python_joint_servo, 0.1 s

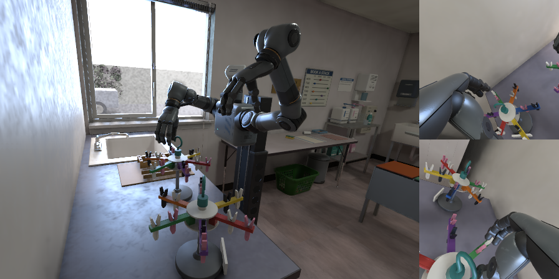R joints 108 11 -72 69 85 -62 34, 552 280 283, 1 -1 -100, 62 78 0, 48, tips 16 17 123, 27 81 125, 6 81 125, -16 81 121. L joints 29 101 18 74 95 -101 -5, 441 607 459, 0 0 -100, -100 0 0, 96, tips 17 13 122, 29 -106 123, 6 -107 125, -18 -107 121. Torso joints 651. Base. Camera 781 1092 535, -44 -85 -28, -90 44 6
right.servo_j([1.882, 0.198, -1.254, 1.210, 1.478, -1.089, 0.587])
right.gripper.move(0.048)
right.move_thumb(0.016, 0.017, 0.123)
right.move_index(0.027, 0.081, 0.125)
right.move_middle(0.006, 0.081, 0.125)
right.move_ring(-0.016, 0.081, 0.121)
left.servo_j([0.499, 1.760, 0.320, 1.291, 1.654, -1.755, -0.093])
left.gripper.move(0.096)
left.move_thumb(0.017, 0.013, 0.122)
left.move_index(0.029, -0.106, 0.123)
left.move_middle(0.006, -0.107, 0.125)
left.move_ring(-0.018, -0.107, 0.121)
torso.move(0.651)
base.move(0.000, 0.000, 0.000)

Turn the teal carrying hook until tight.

right.servo_j([1.864, 0.249, -1.242, 1.327, 1.471, -1.091, 0.600])
right.gripper.move(0.052)
right.move_thumb(0.015, 0.013, 0.123)
right.move_index(0.026, 0.081, 0.125)
right.move_middle(0.006, 0.082, 0.124)
left.servo_j([0.490, 1.753, 0.338, 1.292, 1.645, -1.762, -0.094])
base.move(0.000, 0.000, -0.001)
